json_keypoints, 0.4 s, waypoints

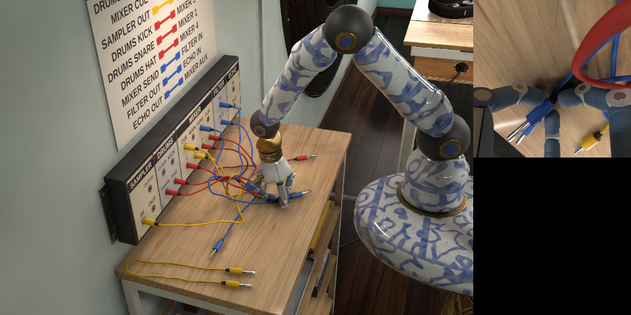R 435 22 4, -11 -9 -99, 61 -79 0, 18, tips 0 -18 133, 14 8 132, -15 9 133. Base. Camera 90 1079 896, 33 -76 -56, -93 -37 -5
{"arm": {"points": [448.9, 32.4, 123.0, 423.4, 37.0, 4.3, 447.0, 6.6, 4.3], "thumb": [0.0, -18.0, 132.8], "index": [13.5, 8.2, 131.9], "middle": [-15.4, 9.1, 132.7]}, "base": [0.0, 0.0, 0.000]}

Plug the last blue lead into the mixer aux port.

{"arm": {"points": [444.2, 36.2, 144.0, 419.9, 37.7, 24.8, 444.8, 6.1, 26.1], "thumb": [0.0, -17.2, 132.4], "index": [16.2, 8.8, 135.6], "middle": [-15.5, 8.8, 132.7]}}
